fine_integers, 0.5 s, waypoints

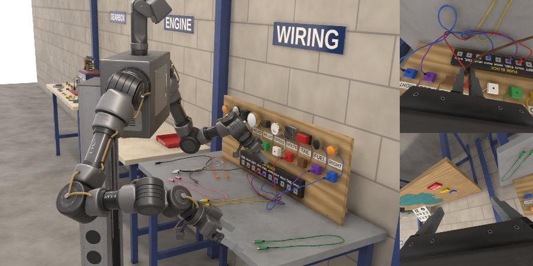R 448 -476 232, 80 22 -57, -27 96 0, 110. L 542 282 212, 60 28 -75, -45 89 -3, 11. Base. Camera 479 -1631 865, -12 96 -27, 99 13 3
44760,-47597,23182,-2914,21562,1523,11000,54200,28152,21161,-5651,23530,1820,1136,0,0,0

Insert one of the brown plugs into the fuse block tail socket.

44770,-47435,23255,-2927,21558,1511,11000,55534,27594,13633,-7500,23478,2712,0,28,1,1
